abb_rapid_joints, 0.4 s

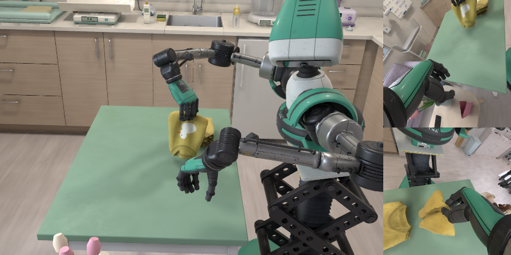R joints 108 26 -85 81 125 -100 -71, 459 -50 197, 0 -20 -98, -70 70 -14, 0, tips 22 47 121, 19 61 126, 4 53 123, -13 52 122, -28 54 109. L joints 67 105 -50 110 126 -67 -46, 411 397 187, -1 0 -100, -64 77 0, 39, tips 15 -20 124, 21 -74 125, 4 -74 125, -12 -75 122, -27 -76 109. Torso joints 196. Base. Camera 439 1315 850, 0 -89 -46, -100 -2 3
T_ROB_R: MoveAbsJ [107.6,26.1,-84.6,80.9,125.2,-99.7,-71.4], vmax, fine, tool0;
T_ROB_R: g_MoveTo 0.0;
T_ROB_R: Set_thumb [22.1,46.6,121.2];
T_ROB_R: Set_index [19.4,61.2,125.9];
T_ROB_R: Set_middle [4.2,53.3,123.3];
T_ROB_R: Set_ring [-13.0,52.3,121.5];
T_ROB_R: Set_little [-28.1,53.8,109.5];
T_ROB_L: MoveAbsJ [66.8,104.6,-49.6,110.4,125.8,-67.2,-45.7], vmax, fine, tool0;
T_ROB_L: g_MoveTo 39.1;
T_ROB_L: Set_thumb [14.5,-20.0,124.3];
T_ROB_L: Set_index [21.2,-74.0,125.2];
T_ROB_L: Set_middle [3.8,-74.0,125.2];
T_ROB_L: Set_ring [-12.4,-74.7,121.6];
T_ROB_L: Set_little [-27.4,-76.4,109.4];
Set_torso [195.6];
Set_base [0.0,0.0,0.0];

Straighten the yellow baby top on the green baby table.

T_ROB_R: MoveAbsJ [107.6,26.1,-85.2,81.2,125.2,-99.2,-71.4], vmax, fine, tool0;
T_ROB_R: Set_thumb [18.9,65.5,110.6];
T_ROB_R: Set_index [20.1,41.8,118.6];
T_ROB_R: Set_middle [4.8,49.9,121.4];
T_ROB_R: Set_ring [-13.0,52.5,121.5];
T_ROB_R: Set_little [-28.0,53.7,109.5];
T_ROB_L: g_MoveTo 39.2;
T_ROB_L: Set_thumb [14.6,-19.7,124.3];
T_ROB_L: Set_middle [3.9,-74.1,125.1];
T_ROB_L: Set_ring [-12.3,-74.8,121.6];
T_ROB_L: Set_little [-27.4,-76.6,109.4];
